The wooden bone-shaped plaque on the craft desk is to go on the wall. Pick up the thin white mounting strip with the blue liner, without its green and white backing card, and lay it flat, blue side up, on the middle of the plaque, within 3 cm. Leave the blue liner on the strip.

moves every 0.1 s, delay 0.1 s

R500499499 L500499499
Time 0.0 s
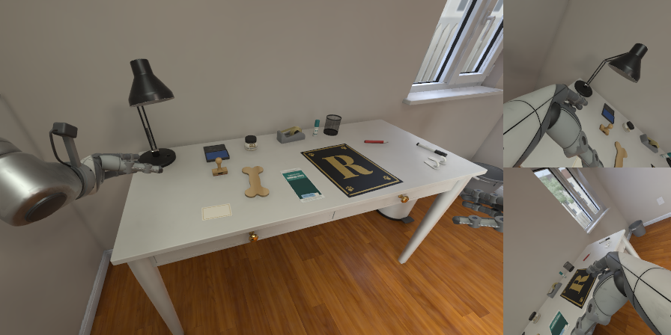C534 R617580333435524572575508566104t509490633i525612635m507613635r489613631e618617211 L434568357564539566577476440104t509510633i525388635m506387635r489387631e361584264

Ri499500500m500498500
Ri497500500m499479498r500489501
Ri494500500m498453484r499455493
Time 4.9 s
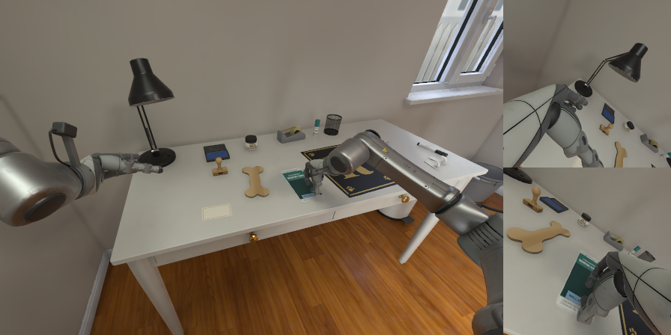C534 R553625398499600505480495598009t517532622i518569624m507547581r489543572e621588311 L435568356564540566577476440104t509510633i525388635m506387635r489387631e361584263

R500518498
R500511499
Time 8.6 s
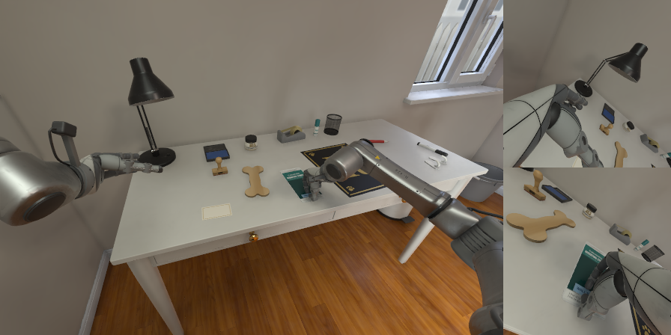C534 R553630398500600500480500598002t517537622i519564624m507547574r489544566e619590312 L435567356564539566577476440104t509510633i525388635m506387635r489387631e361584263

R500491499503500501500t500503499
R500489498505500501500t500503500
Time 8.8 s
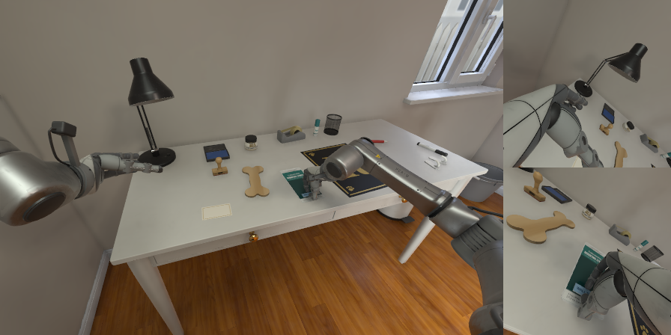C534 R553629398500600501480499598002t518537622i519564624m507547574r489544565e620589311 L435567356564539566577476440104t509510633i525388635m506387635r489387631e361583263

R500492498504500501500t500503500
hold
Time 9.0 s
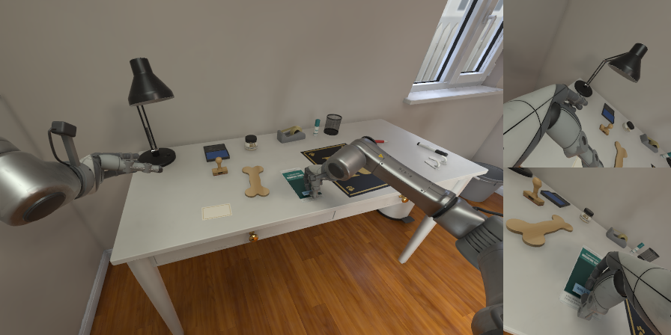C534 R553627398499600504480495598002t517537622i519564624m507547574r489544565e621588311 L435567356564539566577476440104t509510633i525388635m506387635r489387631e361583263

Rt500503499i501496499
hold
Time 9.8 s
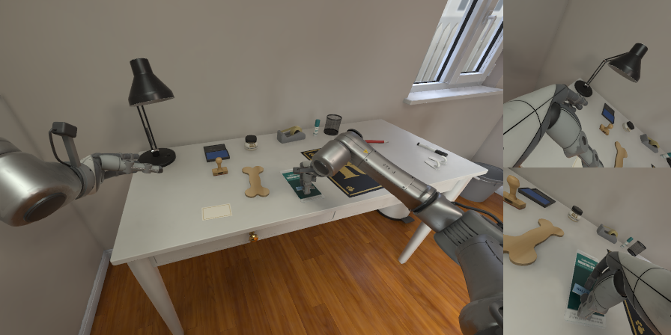C534 R545623401500600504506496600002t517537623i519564624m507547574r489544565e611591319 L435568356564540566577476440104t509510633i525388635m506387635r489387631e361584263

R477491509501519499500
R476493509500519500500e466493527
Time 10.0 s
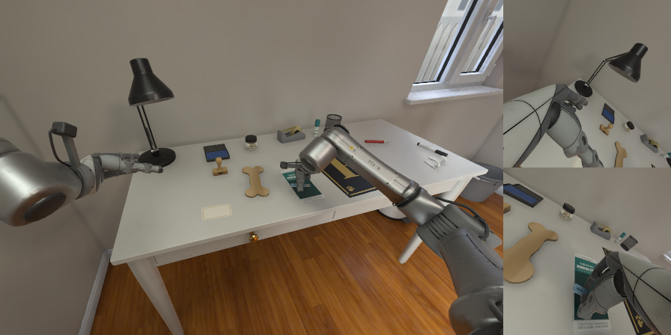C534 R540622403501600505519495598002t517537623i519564624m507547574r489544565e604591324 L435568356564540566577476440104t509510633i525388635m506387635r489387631e361584263

R476494509500519500500e468484528
R477495509500519499500e468480527
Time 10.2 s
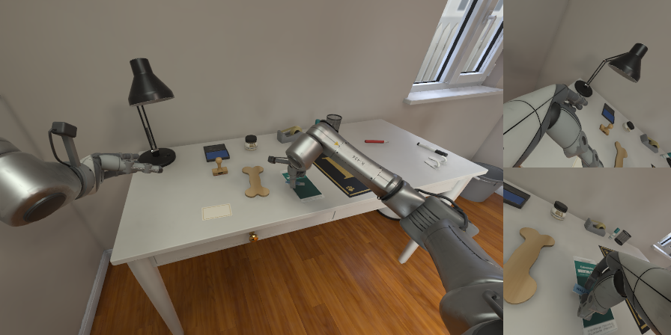C534 R536621405501600504530496595002t517537623i519564624m507547574r489544565e601590327 L435568356564540566577476440104t509510633i525388635m506387635r489387631e361584263

R477495509500519499500e466478526
R477496509500519499500e464476525
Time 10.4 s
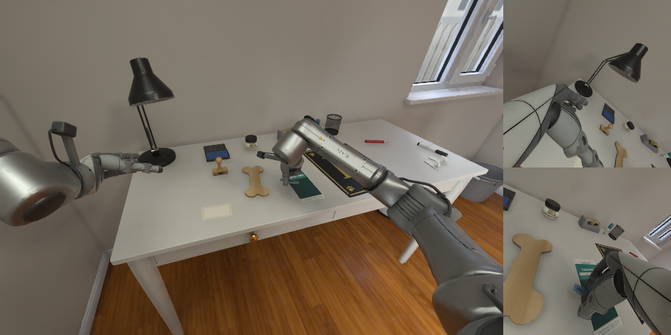C534 R530620407502600504546496589002t517537623i519564624m507547574r489544565e591583335 L435568356564539566577476440104t509510633i525388635m506387635r489387631e361584263

R477497509500519500500e461477523
R477497509501519500500e460478520
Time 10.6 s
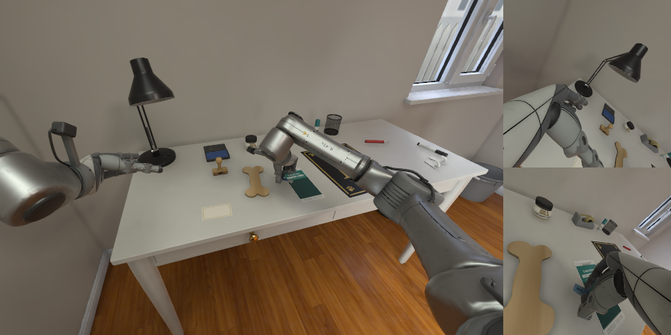C535 R526620410503600503559496581002t517537623i519564624m507547574r489544565e584578340 L435568356564539566577476440104t509510633i525388635m506387635r489387631e361584263

R477498509501519500500e457479518
R477500508500519499500e455480515
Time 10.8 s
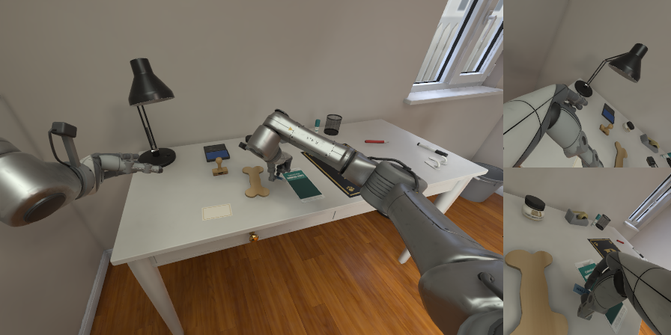C534 R521620412503600504570495572002t517537623i519564624m507547574r489544565e575574344 L435568356564539566577476440104t509510633i525388635m506387635r489387631e361584263

R478501509500519500500e453481513
R478501509500519500500e451481510
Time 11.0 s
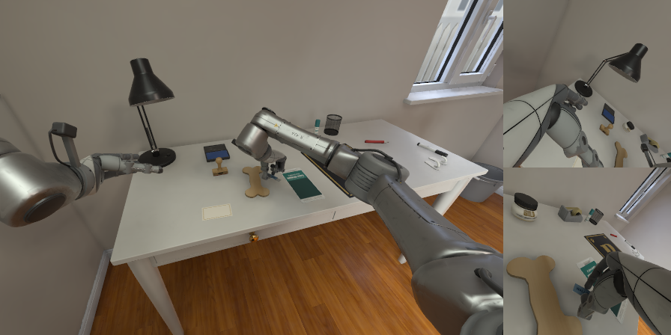C534 R516620414504600503579495561002t517537623i519564624m507547574r489544565e566569347 L435568356564539566577476440104t509510633i525388635m506387635r489387631e361584263

R478502509500518500500e448482507
R478505509500518500500e444484503
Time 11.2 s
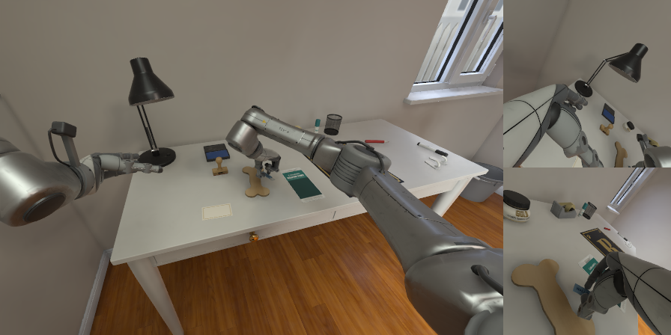C535 R511621416504600502587495549002t517537623i519564624m507547574r489544565e555565348 L435567356564539566577476440104t509510633i525388635m506387635r489387631e361583263

R480508508501518500500e439487500
R483510507501516500500e442491495
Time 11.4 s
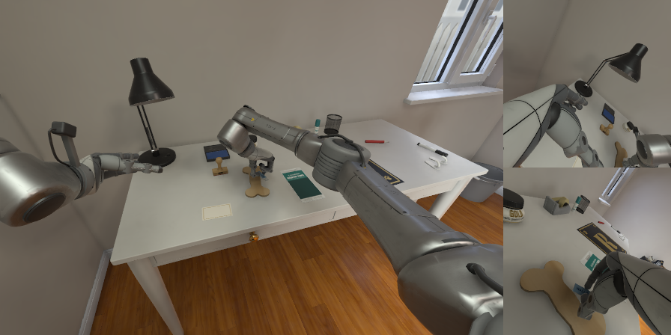C535 R506623418505600501593495537002t517537623i519564624m507547574r489544565e543562348 L435568356564539566577476440104t509510633i525388635m506387635r489387631e362584263

R487510505501513500500e448495491
R493510502501507500500e464498492
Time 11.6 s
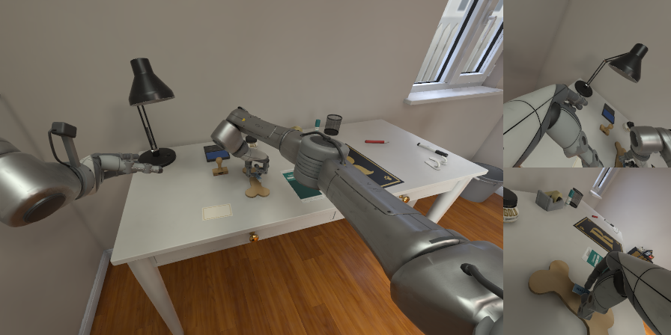C535 R503625419505600501596495527002t517537623i519564624m507547574r489544565e533561346 L435568356564539566577476440104t509510633i525388635m506387635r489387631e362583263

R498508500
R501505499
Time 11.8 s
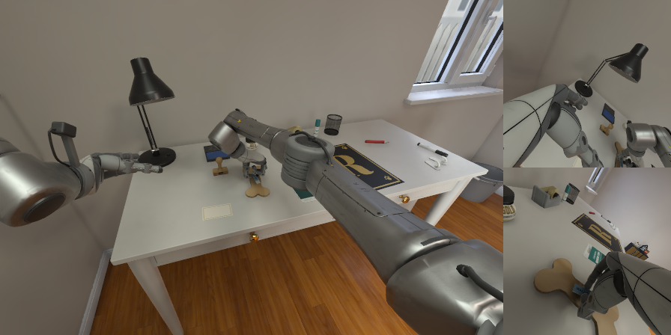C535 R503627420505600501597495525002t517537623i519564624m507547574r489544565e529561346 L435568356564539566577476440104t509510633i525388635m506387635r489387631e362584263

hold
hold
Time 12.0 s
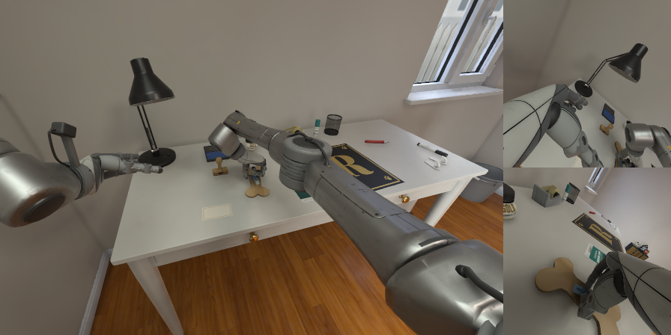C535 R502628420505600501597495525002t517537623i519564624m507547574r489544565e528561345 L435568356564539566577476440104t509510633i525388635m506387635r489387631e361584263

hold
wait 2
R503498497 L501499499
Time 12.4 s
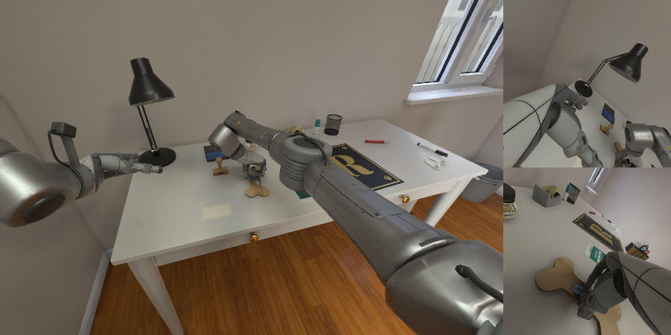C535 R502628420505600501597495525002t517537623i519564624m507547574r489544565e529561346 L435568356564539566577476440104t509510633i525388635m506387635r489387631e362584263

hold
hold
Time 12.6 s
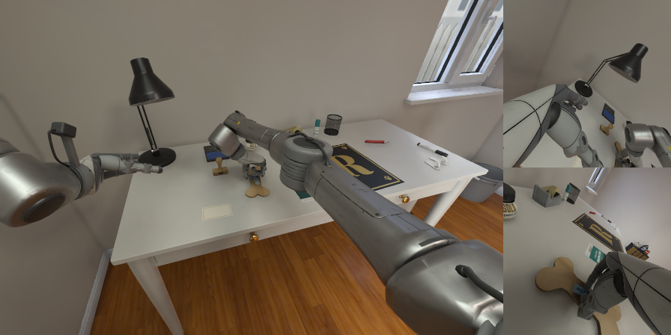C535 R503628420505600501597495525002t517537623i519564624m507547574r489544565e530561346 L435568356564539566577476440104t509510633i525388635m506387635r489387631e362584263

hold
hold
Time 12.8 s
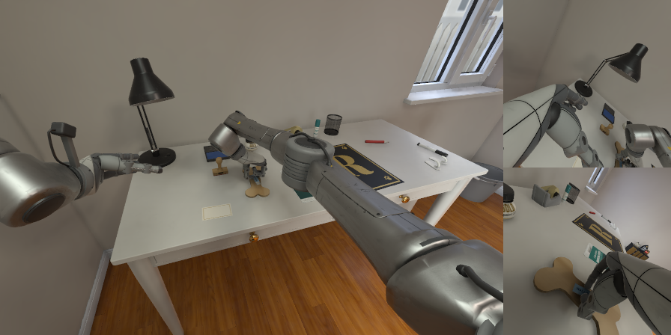C535 R503628420505600501597495525002t517537623i519564624m507547574r489544565e530561346 L435568356564539566577476440104t509510633i525388635m506387635r489387631e362584263

R500501498t500502499i500498499
R499502498t500501500i500499500
Rt500499500i500501500
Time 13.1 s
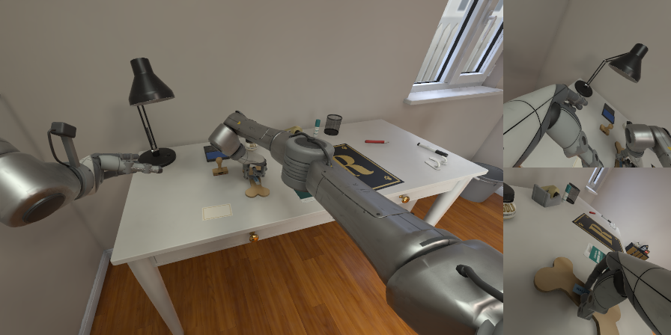C535 R503628420505600501597495525002t517537622i519564624m507547574r489544565e530561346 L435568356564539566577476440104t509510633i525388635m506387635r489387631e362584263

hold
R501499498t500498500i500502500
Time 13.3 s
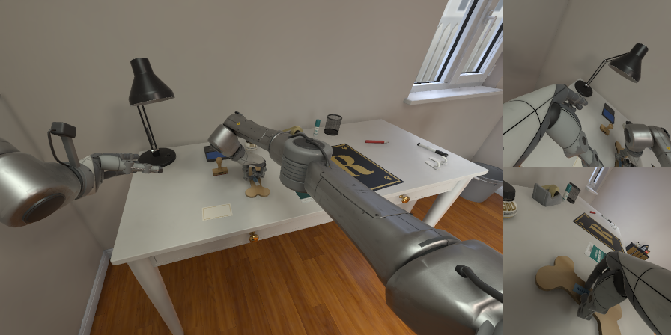C535 R502629420505600501597495525002t517537623i519564624m507547574r489544565e529561346 L435568356564539566577476440104t509510633i525388635m506387635r489387631e362584263

R501498498t499496500i499504500m500500503r500499503
R501491497t499493500i499507500m500500505r500499504
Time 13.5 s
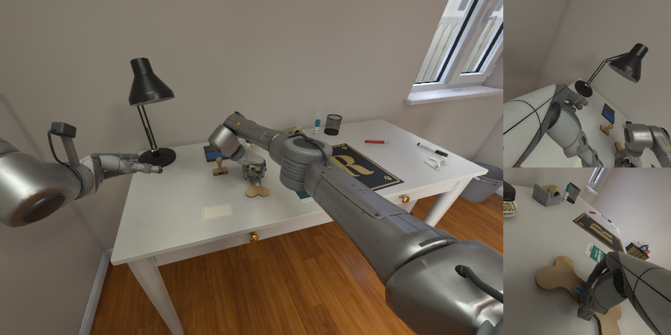C535 R502629420505600501597495525004t517536623i519566624m507547574r489544565e529561346 L435568356564539566577476440104t509510633i525388635m506387635r489387631e361584263

R501483497501500501500t499493500i499506500m500500505r500499504
R502477497507500502500r500500503
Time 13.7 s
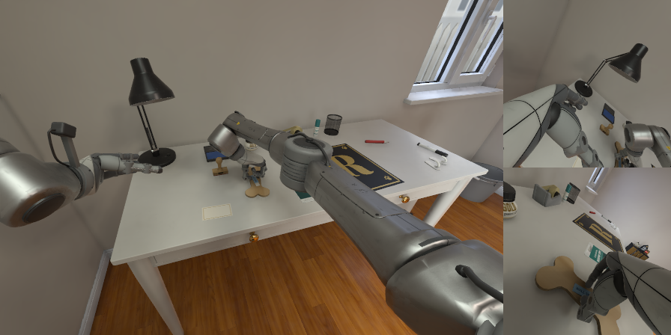C535 R502627419505600502597495525011t517532623i518570624m507547578r489543569e531560346 L435568356564539566577476440104t509510633i525388635m506387635r489387631e362584263

R503475495513500504500m500500502
R504476492516500505500i500501499e540488506
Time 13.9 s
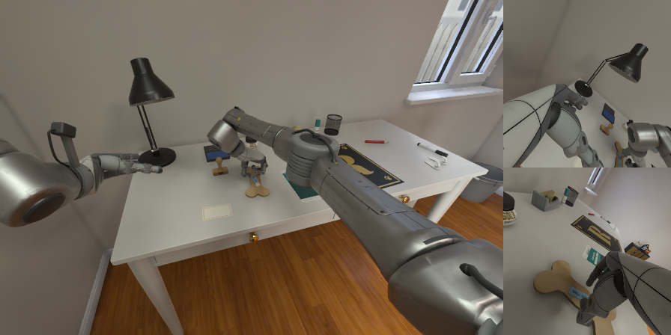C535 R502622419503600509597495525015t516529623i518572624m507547579r489543570e540558348 L435568356564539566576476440104t509510633i525388635m506387635r489387631e362584263

R505478490516500506500e536487504
R504479489517501506500e532489502
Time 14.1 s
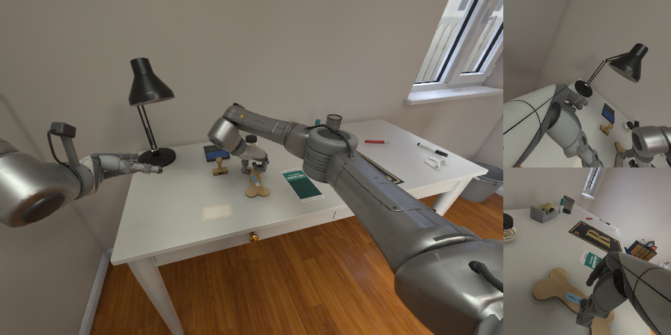C535 R502617418499598521597495525015t516528623i518573624m507547580r489543571e548555349 L435568356564539566576476440104t509510633i525388635m506387635r489387631e361584262

R504479489517501505500e527488501
R504480488517500505500e523483500 Le501503502
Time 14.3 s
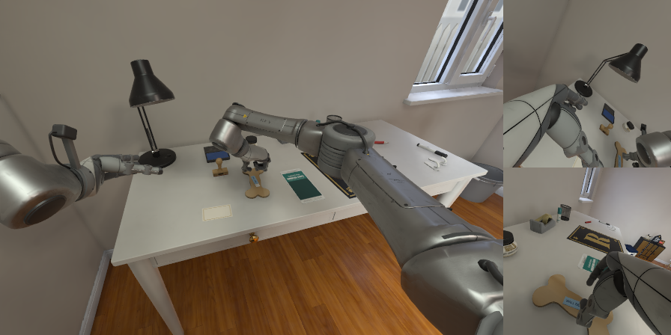C534 R503612416495594534597497524015t516528623i518573623m507547580r489543571e555552349 L435568356564539566576476440104t509510633i525388635m506387635r489387631e361584263

R504479486517500506500e519479500
R505481484517500506500e519482498
